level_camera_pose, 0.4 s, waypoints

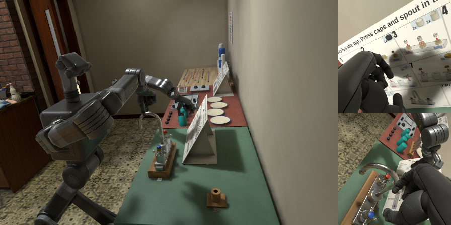R -157 395 1056, 0 100 0, 19 0 98, 19, tips 15 23 124, 15 70 125, 6 43 74, -10 40 66, -22 39 59. L 47 545 1315, 0 100 0, -98 0 -21, 18, tips 17 -24 107, 17 -70 107, 6 -43 74, -10 -40 66, -21 -39 60. Base. Camera 747, -4 36 93, 99 11 0
R461599514500600500519500598019t500500500i500500500m500500500r500500500l500500500 L512636579500600500402500479018t500500500i500500500m500500500r500500500l500500500 B500500500

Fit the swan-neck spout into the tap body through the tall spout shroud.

done
